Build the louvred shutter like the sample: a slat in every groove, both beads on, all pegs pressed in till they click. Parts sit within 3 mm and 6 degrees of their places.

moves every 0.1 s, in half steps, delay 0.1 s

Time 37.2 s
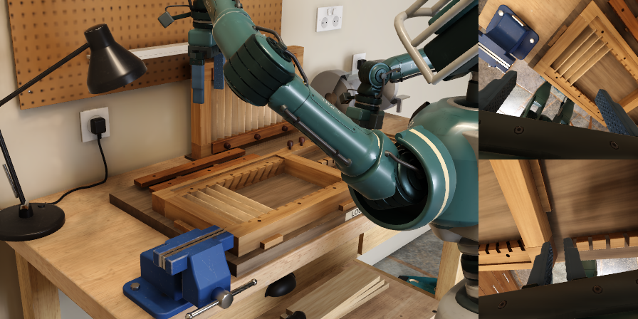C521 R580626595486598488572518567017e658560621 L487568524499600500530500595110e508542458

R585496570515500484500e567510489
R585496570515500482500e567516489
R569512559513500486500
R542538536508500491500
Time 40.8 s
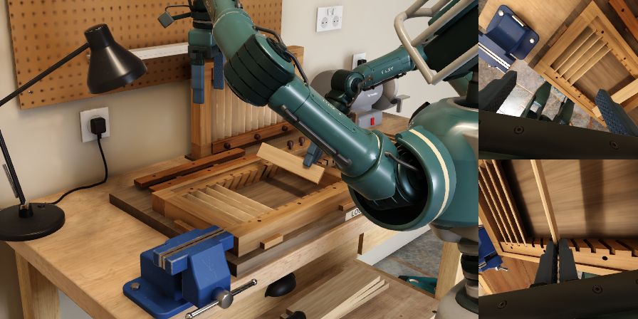C521 R541622565457584468561554557005e632561620 L487568524499600500530500595110e508542458

R423516442489500516500
R442528457494500511500
R464534471
R482522487
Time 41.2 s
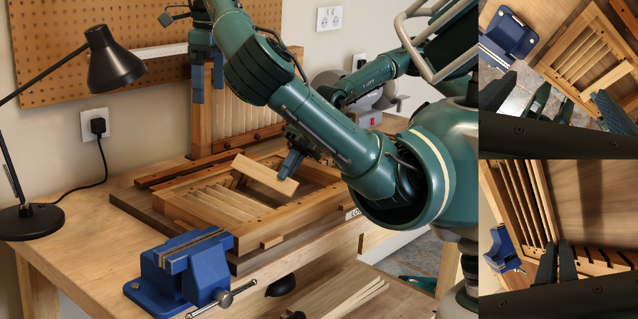C521 R526626553449577462556564553005e617564615 L487568524499600500530500595110e508542458

hold
hold
hold
hold
R497510495
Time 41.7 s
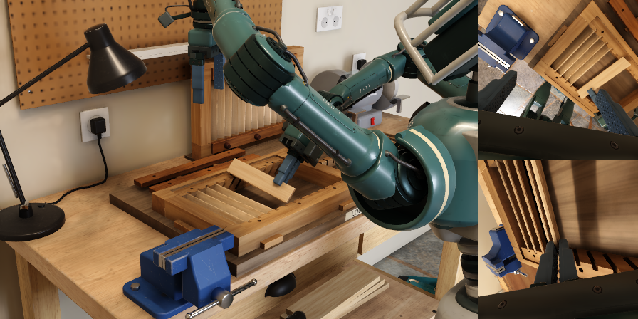C521 R525628552448577462556564553005e614566614 L487568524499600500530500595110e508542458

R493516491
R496514489
R499508492
R501504494498498498500
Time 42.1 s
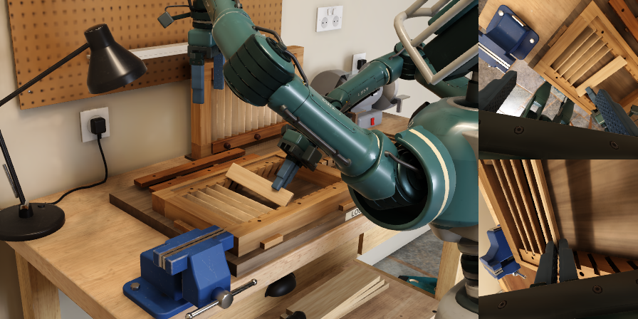C521 R524630551448577462556564553005e612566613 L487568524499600500530500595110e508542458

R503502496497496495500
R500502498497494495500
R497506495495494495500
R488520490
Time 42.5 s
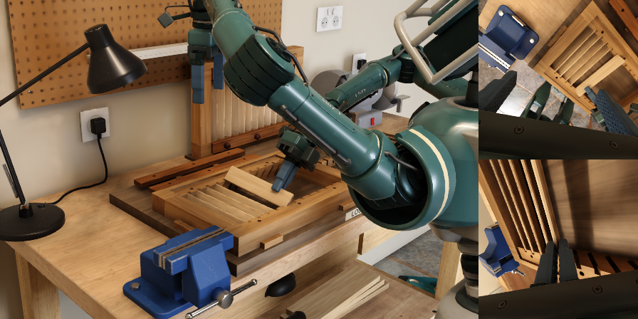C521 R524631550452577459556563553005e611569613 L487568524499600500530500595110e508542458

R480530484498498498500
R480530484
R486522487
R493512495
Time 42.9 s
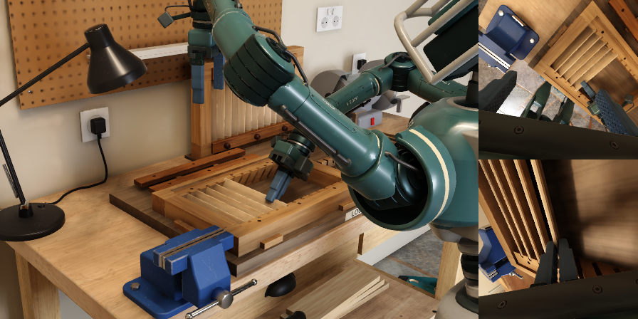C521 R520637547454577457556563553005e607574612 L487568524499600500530500595110e508542458

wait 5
R500500502
hold
hold
hold
R500500502500500500512
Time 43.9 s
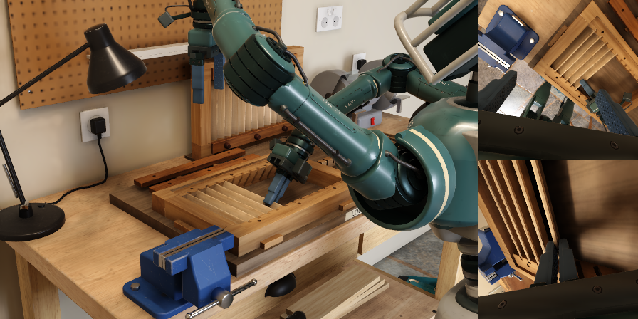C521 R520638546453577457556564553005e605575611 L487568524499600500530500595110e508542458

hold
hold
R500500498
R507490505
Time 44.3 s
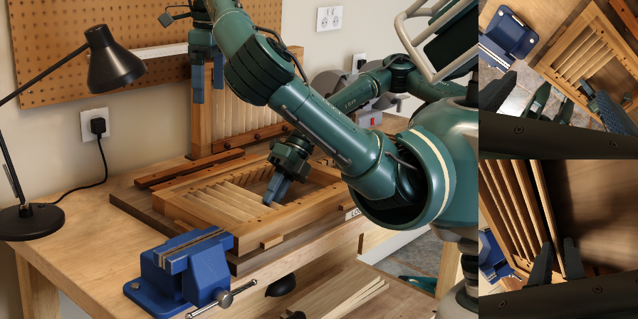C521 R519638547453577457556564553017e606575611 L487568524499600500530500595110e508542458

R519470518e525476510
R537460533502500498500e543470520
R555462546505500495500
R569472557508500491500
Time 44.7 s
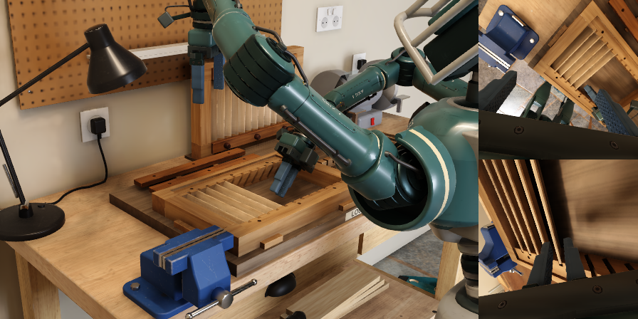C521 R526631552454578458557562554017e611571614 L487568524499600500530500595110e508542458

R578486564511500486500
R584496567513500484500e573480523
R584498567515500484500e574478517
R584498567515500484500e573482513
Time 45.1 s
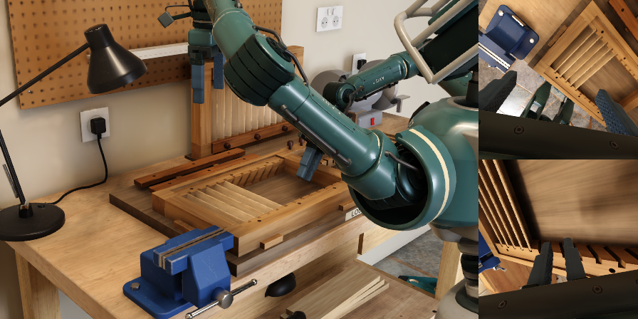C521 R543628566462586465563552558017e627566620 L487568524499600500530500595110e508542458

R586498568515500484500
R586498568515498484500
R585498570515498482500
R583498569515500482500e571494500
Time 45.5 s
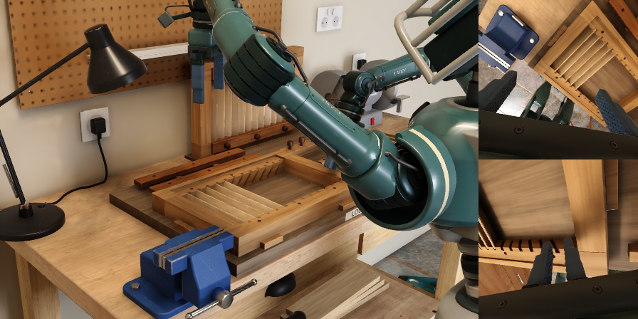C521 R562627581472593475567538564017e644564623 L487568524499600500530500595110e508542458

R584498567515500484500e572496496
R586496568515500484500e572502494
R585496570515500482500e570510494
R585496572515500482500e567510489
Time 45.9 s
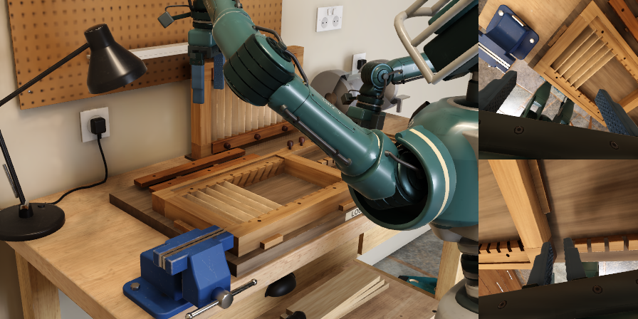C521 R581626596483597485571522567017e661564622 L487568524499600500530500595110e508542458

R585496570515500484500e563514487
R585496570515500484500e563520487
R585496570515500484500e560520484
R569512559513500486500
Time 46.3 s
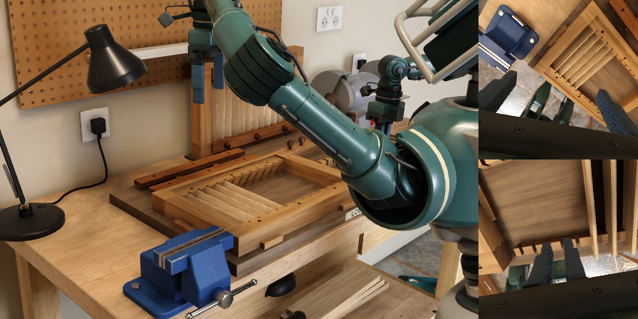C521 R600625611494600496573507568017e676568620 L487568524499600500530500595110e508542458

R540538536508500491500
R519550518505500495500
R507544507
R502528502
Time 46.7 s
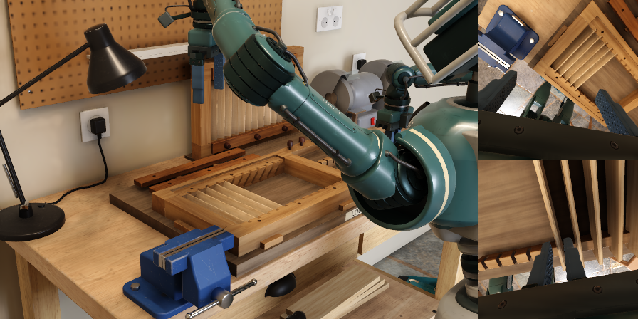C521 R608633618500600501573499568017e683573618 L487568524499600500530500595110e508542458

hold
hold
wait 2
R500500500500500500483
hold
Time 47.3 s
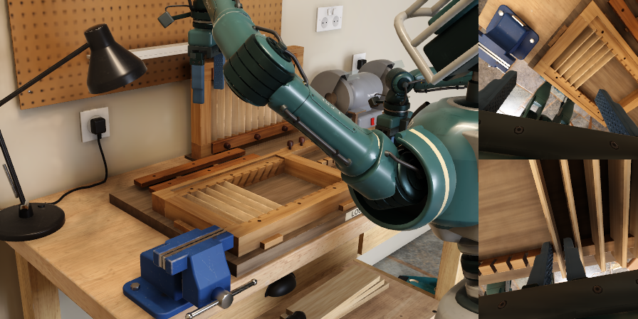C521 R608635618500600501573499568017e683574618 L487568524499600500530500595110e508542458

hold
hold
hold
hold
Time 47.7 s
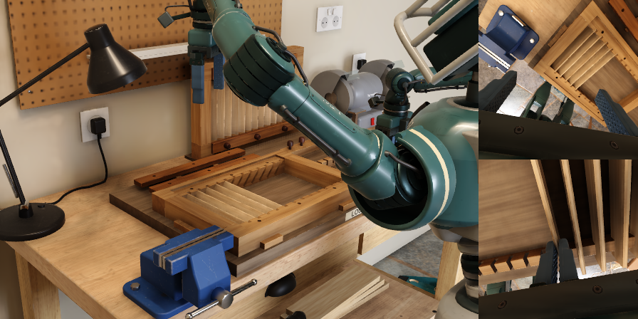C521 R608635618500600501573499568005e683574618 L487568524499600500530500595110e508542458

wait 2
R500472500
R498444500
R482430487497500504500
R462434471492500509500e480464499
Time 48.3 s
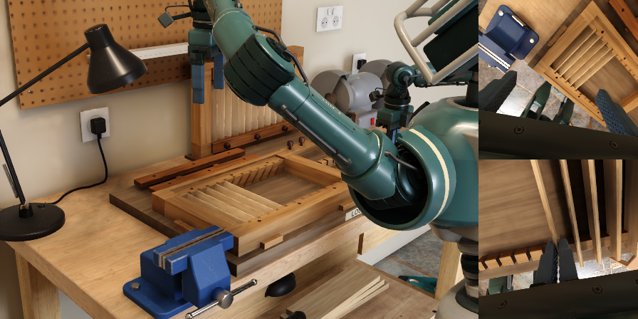C521 R608629618500600501573499568005e683573618 L487568524499600500530500595110e508542458

R438462451490500512500
R418490435487502518500
R409502427484502520500
R407504427482500521500e437482511
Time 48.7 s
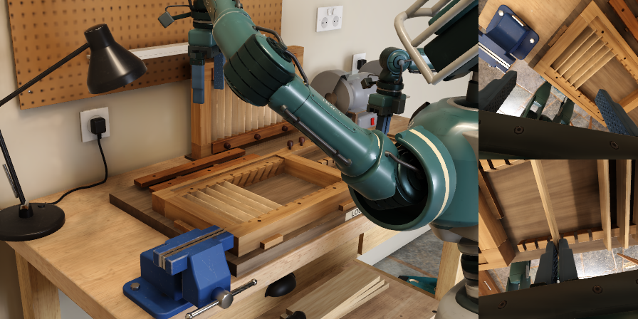C521 R595620608491599494573511567005e675566619 L487568524499600500530500595110e508542458

R407504427482500521500e435484509
R409504429484502522500e434490509
R409504429484502522500e432494506
R407502427484502524500e430498504
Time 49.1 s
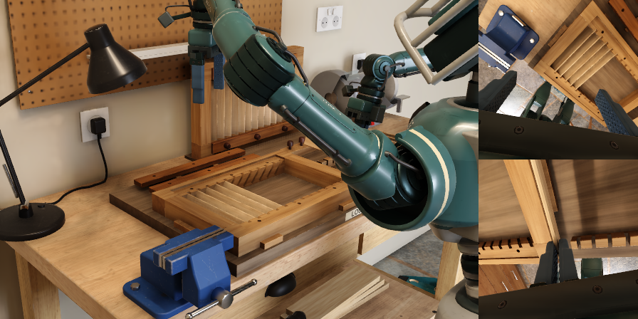C521 R574621592476595482570530565005e660562622 L487568524499600500530500595110e508542458

R407502427484502524500e427502501
R407502429484500522500e425504499
R407502429484500522500e422508494
R409502429484502522500e422510491
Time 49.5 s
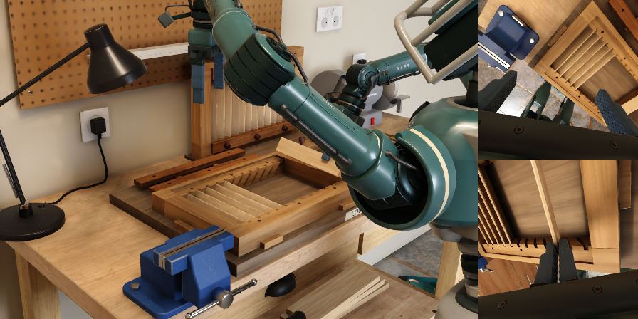C521 R554622576461588472564548560005e644562622 L487568524499600500530500595110e508542458

R414508434484502520500e425512487
R423518442487500516500e426514483
R442528457492500511500
R462532473
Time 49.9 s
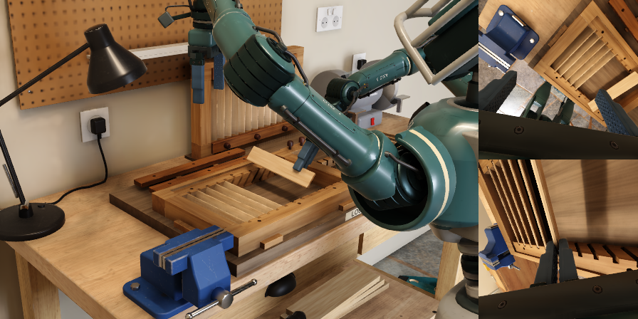C521 R535624561450578462557562554005e626564619 L487568524499600500530500595110e508542458

R482520487
R494508497
hold
hold
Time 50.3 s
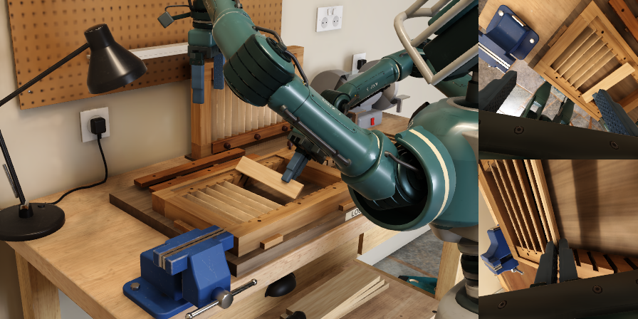C521 R530628557448576462556564553005e620566617 L487568524499600500530500595110e508542458

R497508495
R493514491502500498500
R495514491
R499508492
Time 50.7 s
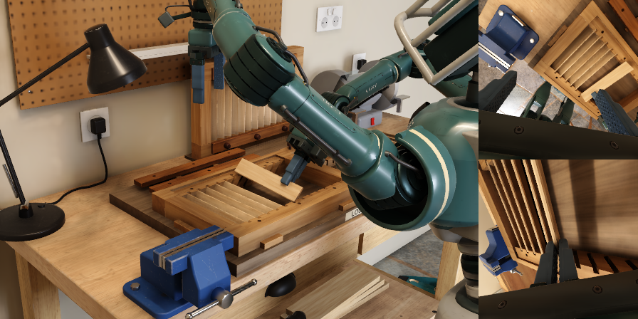C521 R529630556449577462556564553005e619566616 L487568524499600500530500595110e508542458

R503504494500498500500
R503502496498496498500
R500504498495494495500
R497508495495492495500
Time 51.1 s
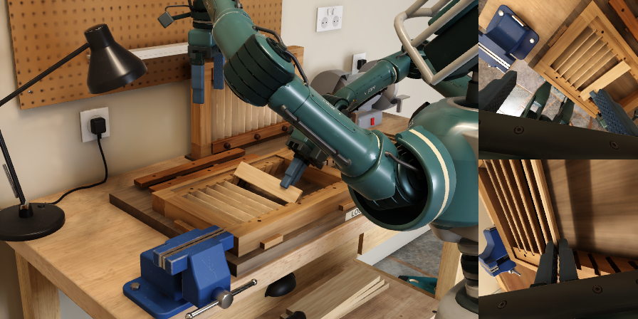C521 R529631555449577461556564553005e618567616 L487568524499600500530500595110e508542458

R490518490497496495500
R480530484
R480532484
R484524487
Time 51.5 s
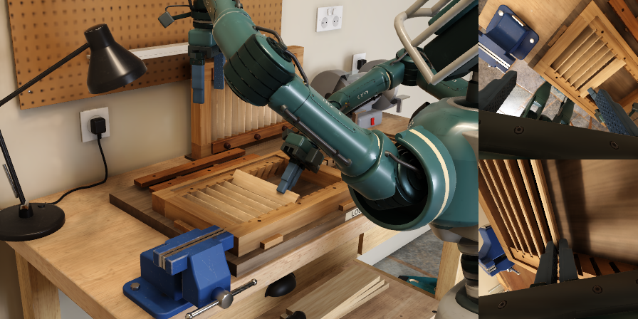C521 R527635553453577457556563553005e614572616 L487568524499600500530500595110e508542458

R493512493500500500500
hold
hold
R500500502500500500512
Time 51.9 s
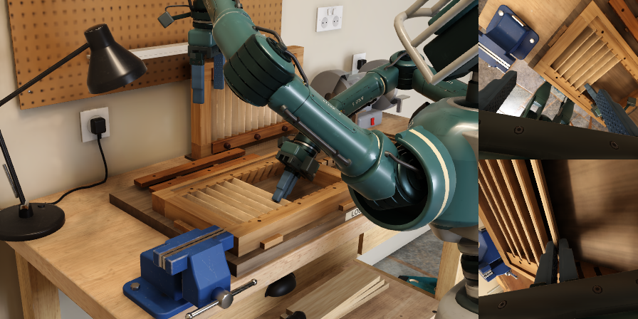C521 R525638551453577457556563553005e611573615 L487568524499600500530500595110e508542458

hold
R500500500
hold
R502496500
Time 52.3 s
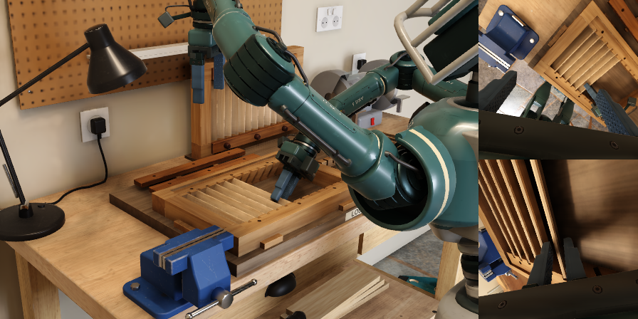C521 R525638552453577457556563553017e611573615 L487568524499600500530500595110e508542458

R512480512
R526464525
R546460540503500496500e555476522
R562466551508500491500e567470522
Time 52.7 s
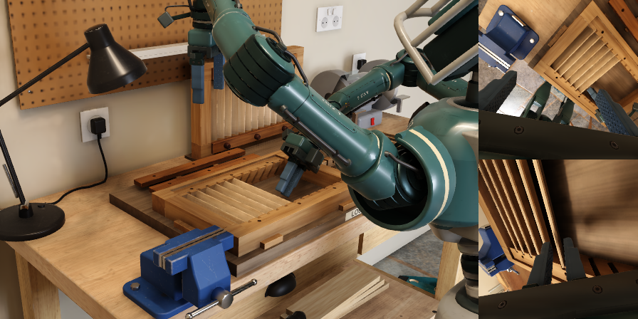C521 R529633555453578458556563553017e615572617 L487568524499600500530500595110e508542458

R575478560510500488500e573476521
R582492565513500486500e576482519
R584498567513500484500e575484515
R586498568515500484500
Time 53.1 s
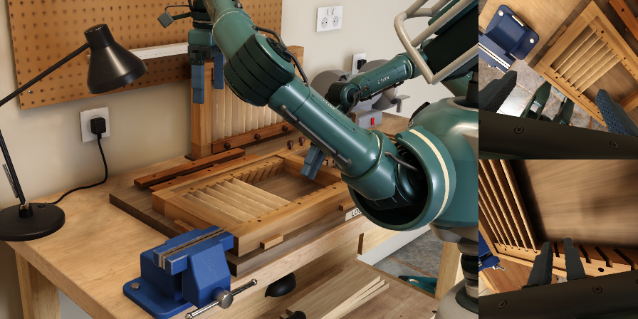C521 R546628569460585465562553558017e631566621 L487568524499600500530500595110e508542458

R586496568515500484500
R586498568515500482500
R584498567513500482500
R583496569515498484500e574498497
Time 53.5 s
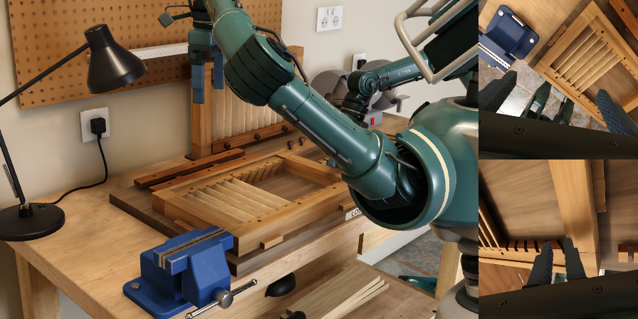C521 R564628584471592474567539563017e649565623 L487568524499600500530500595110e508542458

R585498570515498484500e574498493
R586498568515500482500e570506492
R585496570515500482500e567510489
R585496572515500484500e567516487
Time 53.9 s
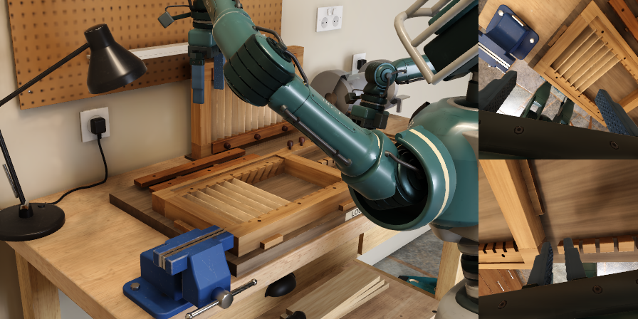C521 R583626599482597484571524566017e665566622 L487568524499600500530500595110e508542458

R585496570515500484500e564516485
R585496570515500482500
R585496570515500482500
R580500567513500484500
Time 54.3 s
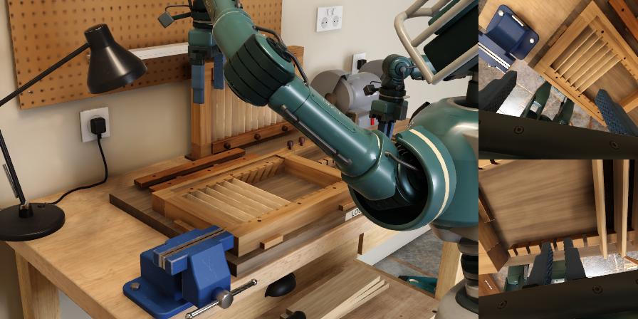C521 R602625614493600495573508568017e680570619 L487568524499600500530500595110e508542458

R557524548510500490500
R530548528507500493500
R512548510
R504536503
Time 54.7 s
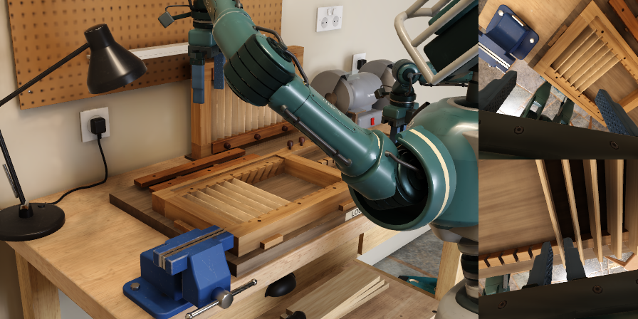C521 R613632623500600501573499568017e688576616 L487568524499600500530500595110e508542458

R500518500
R500506500
hold
hold
R500500502500500500483
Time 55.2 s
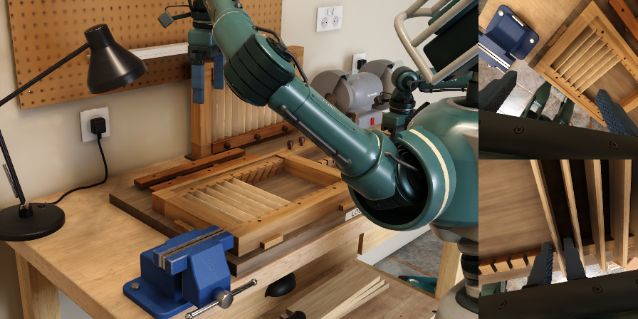C521 R613635623500600501573499568017e688578617 L487568524499600500530500595110e508542458

hold
hold
hold
hold
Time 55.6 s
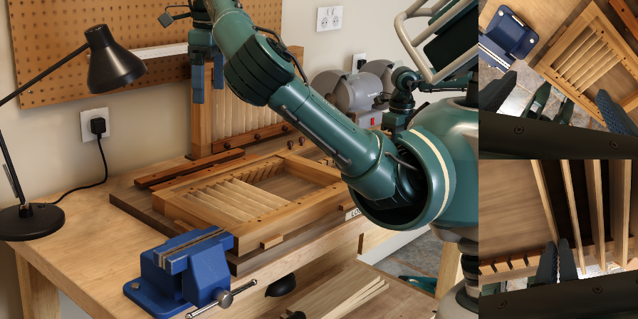C521 R613635623500600501573499568005e688578617 L487568524499600500530500595110e508542458

hold
R500472500e498486498
R496442497e501476496
R482430485497500504500
R464434471493500507500
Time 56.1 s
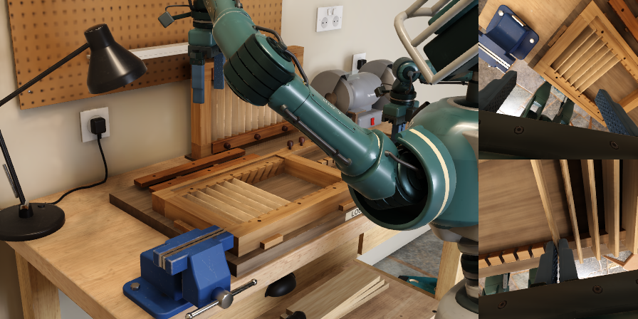C521 R612627622500600501573500568005e688575616 L487568524499600500530500595110e508542458

R439460453490500512500
R418490435487502518500e453474514
R409504427484502522500e447474513
R407504427482502521500e445480515
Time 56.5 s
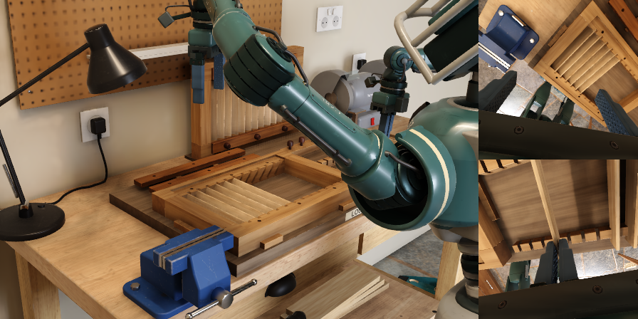C521 R597620611489599493573513567005e680569618 L487568524499600500530500595110e508542458

R409504427482500521500e441484514
R409504429484500522500e439486512
R407504429484502522500e435490511
R407502429484502524500e432494508
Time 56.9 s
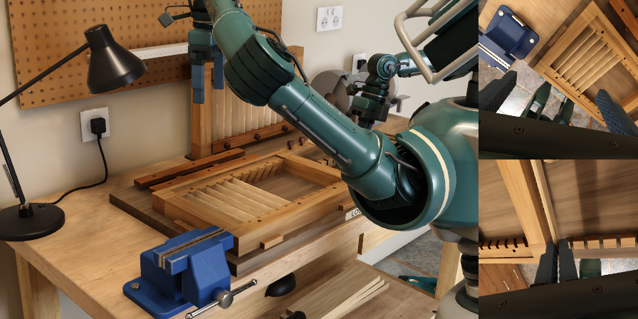C521 R577621595474595481570532564005e667564621 L487568524499600500530500595110e508542458

R407502429484502524500e430496506
R409502429484502522500e426500503
R409502429484500522500e425504501
R408502431484500522500e423504497
